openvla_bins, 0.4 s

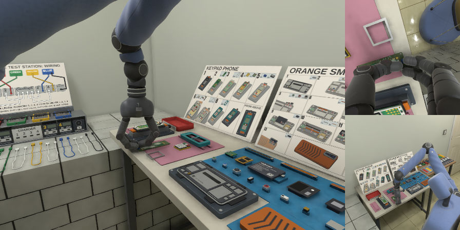R -118 110 764, -1 97 24, -99 3 -16, 0, tips 0 -11 158, 15 10 160, -15 10 160. Base. Camera 303, -3 -97 -25

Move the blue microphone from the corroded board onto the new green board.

127 122 127 128 128 128 0 128 129 128 128 127 128 128 128 127 128 128 128
